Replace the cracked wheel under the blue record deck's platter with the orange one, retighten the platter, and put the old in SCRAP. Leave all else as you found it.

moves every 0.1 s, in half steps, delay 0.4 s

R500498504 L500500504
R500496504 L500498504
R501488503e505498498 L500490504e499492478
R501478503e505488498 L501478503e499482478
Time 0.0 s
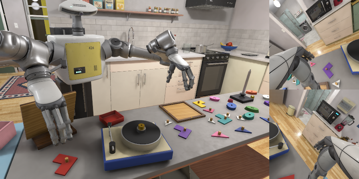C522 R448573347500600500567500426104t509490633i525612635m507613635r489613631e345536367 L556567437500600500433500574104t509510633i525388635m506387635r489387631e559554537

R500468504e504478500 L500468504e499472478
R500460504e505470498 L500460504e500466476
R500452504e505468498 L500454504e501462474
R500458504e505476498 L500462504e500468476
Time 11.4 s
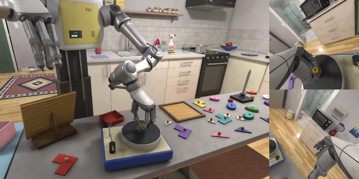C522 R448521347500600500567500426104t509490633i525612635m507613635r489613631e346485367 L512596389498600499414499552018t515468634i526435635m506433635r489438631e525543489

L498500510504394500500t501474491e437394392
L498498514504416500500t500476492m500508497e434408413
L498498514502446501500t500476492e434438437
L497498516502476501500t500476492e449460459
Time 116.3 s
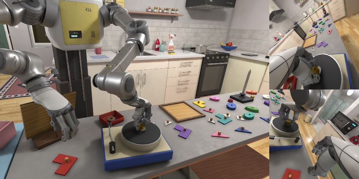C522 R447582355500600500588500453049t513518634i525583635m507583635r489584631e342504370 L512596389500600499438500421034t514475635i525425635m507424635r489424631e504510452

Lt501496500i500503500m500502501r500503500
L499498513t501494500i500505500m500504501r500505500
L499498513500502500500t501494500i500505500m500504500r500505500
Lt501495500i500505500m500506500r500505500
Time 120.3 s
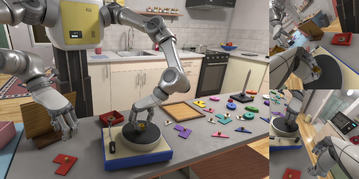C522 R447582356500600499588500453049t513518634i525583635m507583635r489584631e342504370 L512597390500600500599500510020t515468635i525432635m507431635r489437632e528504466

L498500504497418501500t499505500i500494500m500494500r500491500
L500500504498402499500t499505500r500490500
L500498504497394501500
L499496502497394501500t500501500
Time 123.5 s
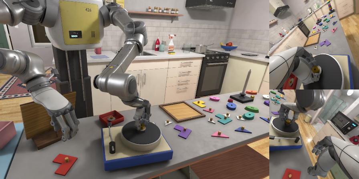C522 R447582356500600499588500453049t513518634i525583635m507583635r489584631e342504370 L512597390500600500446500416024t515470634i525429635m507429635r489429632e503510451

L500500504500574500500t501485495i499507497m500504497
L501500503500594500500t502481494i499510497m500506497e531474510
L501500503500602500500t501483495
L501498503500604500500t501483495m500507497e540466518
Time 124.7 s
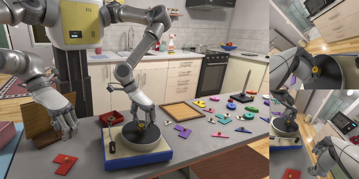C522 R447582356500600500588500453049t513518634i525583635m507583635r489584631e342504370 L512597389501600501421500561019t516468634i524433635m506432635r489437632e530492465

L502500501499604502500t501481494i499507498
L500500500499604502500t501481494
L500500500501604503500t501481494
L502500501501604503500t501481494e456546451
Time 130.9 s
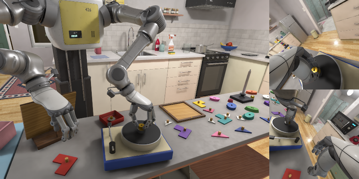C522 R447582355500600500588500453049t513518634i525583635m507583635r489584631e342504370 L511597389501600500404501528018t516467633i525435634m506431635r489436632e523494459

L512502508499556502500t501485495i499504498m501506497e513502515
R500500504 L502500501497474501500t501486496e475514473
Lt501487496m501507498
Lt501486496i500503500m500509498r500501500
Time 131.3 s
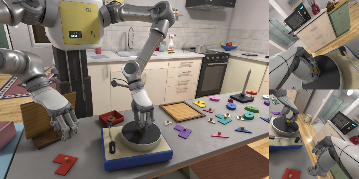C522 R447582356500600499588500453049t513518634i525583635m507583635r489584631e342504370 L510597389501600500456501590015t516465634i524437634m505430636r489436632e535488470

L505498503500498500500t501487496m500510497
Lt501487496
L507500503t501481493i499505498m500511496
R500500504 L511500505502502501500t502480493m499512496
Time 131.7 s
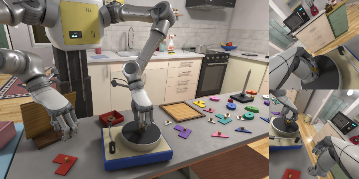C522 R447582355500600500588500453049t513518634i525583635m507583635r489584631e342504370 L509597389501600499451501587013t516464633i524439633m507429636r489436632e536488471

L516500508502508501500t502478492i499507498m499513496r500501500
L521500507500516500500t502478492r500502500
L521500507500528500500t502478492m500513495
L521502507500540500500t502478492i499508497m500512496
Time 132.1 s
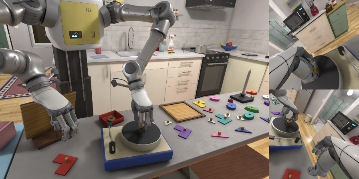C522 R447582355500600499588500453049t513518634i525583635m507583635r489584631e342504370 L510597389500600499452501588013t516464633i524440633m507429636r489437632e535488471

L522502506500546500500t502478492
L522500506501550498500t502478492
R503500503 L501500503500496500500t502479492i499506497
Lt502478492
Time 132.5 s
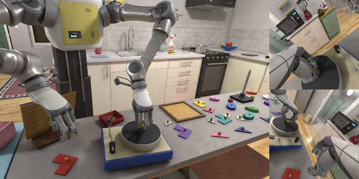C522 R447582355500600500588500453049t513518634i525583635m507583635r489584631e342504370 L509597389500600500468500595012t516464633i524440634m506430636r489439632e538487473

Lt502478492m501513495
Lt502477491i499507497m501515494r500502500
Lt502477491
Lt502480493i499506498m500513495
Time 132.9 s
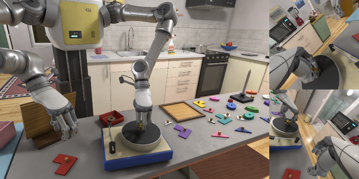C522 R448581355500600499588500453049t513518634i525583635m507583635r489584631e342504370 L509596390499600500480499598012t516463633i524441633m505428637r489439632e540488476

Lt501492497i499502499m500506498r500500499
Lt500501500i500499500m499500500r500499500
L504502502500498500500m500499500r500498500
Li500499500r500498500
Lt500499500i500499500m501499500r500497500
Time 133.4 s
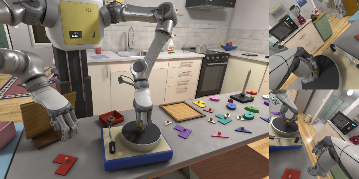C522 R447581355500600499588500453049t513518634i525583635m507583635r489584631e342504370 L509596390500600501480499598012t516463633i525441633m505429637r489440632e540488476

L503500503t500501500i500497500m500497500r500496500
L503490503498496499500t499505500i500490501m500494499r500492500
L503476503498494499500t498511500i501483502m500493499r500487500e483480479
L499456506500490500500t498513500i500481502m501493499r500486500e482458476
L498436510500484500500t498512500i500485501m501492499r500485500e484444482
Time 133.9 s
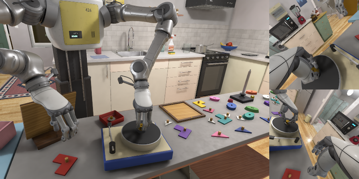C522 R447581355500600500588500453049t513518634i525583635m507583635r489584631e342504370 L509597390500600501479499598016t516466634i525440633m505427637r489438631e540488476

L491428529500478500500t498511500i500488500m501491499r500487500e487436490
L485432552500476500500t499508500i500492500r500489500e492438498
L484444563500478500500
L483458565502480501500m500499500
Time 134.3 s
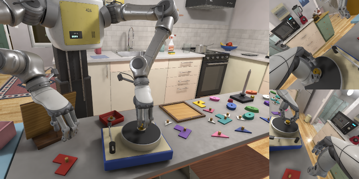C522 R447581355500600500588500453049t513518634i525583635m507583635r489584631e342503370 L510591390500600500475500597037t514475634i525424635m506420636r489426632e540483476

L484474554503484499500
L490486537503490499500
L495494520
hold
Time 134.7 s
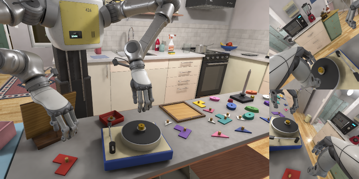C522 R447581355500600500588500453049t513518634i525583635m507583635r489584631e342503370 L507576398500600499459501591058t513486634i525412635m507411635r489411632e541469479

hold
hold
hold
L499502506
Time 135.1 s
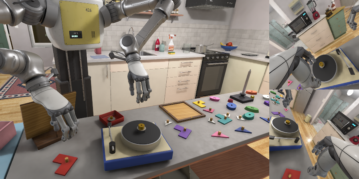C522 R447581355500600500588500453049t513518634i525583635m507583635r489584631e342504370 L505572406500600499452500588059t512487634i525412635m507411635r489411632e542466482

L497502505
hold
hold
hold
hold
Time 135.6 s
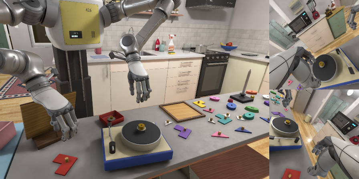C522 R447581355500600500588500453049t513518634i525583635m507583635r489584631e342503370 L505572407500600500452500588059t512487634i525412635m507411635r489411632e542465482

hold
hold
hold
hold
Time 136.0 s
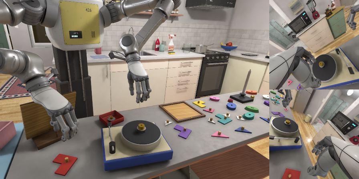C522 R447581355500600500588500453049t513518634i525583635m507583635r489584631e342503370 L504572407500600500452500588059t512487634i525412635m507411635r489411632e542466482

hold
hold
hold
hold
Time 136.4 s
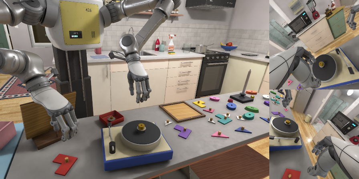C522 R447581355500600500588500453049t513518634i525583635m507583635r489584631e342503370 L504572407500600500452500588059t512487634i525412635m507411635r489411632e542466482

done
